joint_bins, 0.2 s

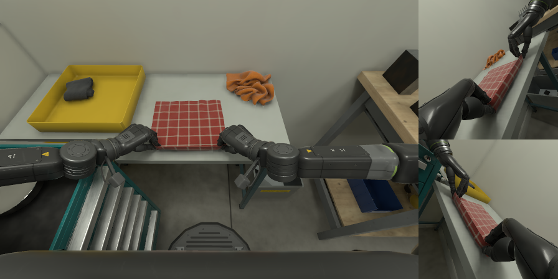R joints 64 50 -100 130 -5 -45 77, 386 -44 22, 33 27 -91, 69 58 42, 0, tips 15 41 125, 21 52 126, 4 49 126, -13 47 122, -28 49 109. L joints 88 72 -126 128 -24 -20 98, 389 181 22, 32 -27 -91, -69 59 -42, 0, tips 14 -42 126, 22 -51 126, 3 -48 126, -12 -47 122, -28 -49 109. Torso joints 329. Base. Head 0 55. Camera 71 1 529, 56 0 -83, 0 -100 0

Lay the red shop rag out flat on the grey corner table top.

128 128 128 128 128 128 128 0 128 126 129 128 130 129 128 129 129 128 130 128 128 130 128 127 128 128 128 127 128 128 0 127 130 129 128 127 129 128 127 129 128 126 128 128 128 128 128 128 128 128 128 128
